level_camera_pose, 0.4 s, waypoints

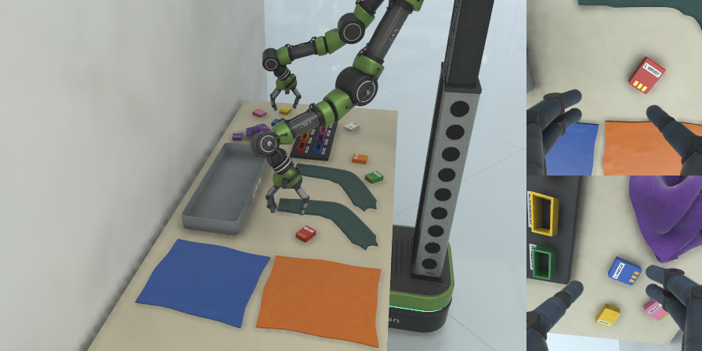R 58 965 2005, -7 99 9, -99 -5 -11, 69, tips 0 -44 145, 12 43 146, -12 43 146. L 38 964 1256, -2 100 -4, 96 1 -28, 72, tips 0 45 146, 12 -44 147, -12 -44 147. Base. Camera 1080, -2 55 83, 100 4 0
R515741751493599509401495489069t500500500i500500500m500500500 L510741564498600496596501472072t500500500i500500500m500500500 B500500500

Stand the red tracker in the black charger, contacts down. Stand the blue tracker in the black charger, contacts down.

R514742753485598515409492460044t500519498i500485499m500485499 L518743565492599488592503460055t500488499i500509500m500509500
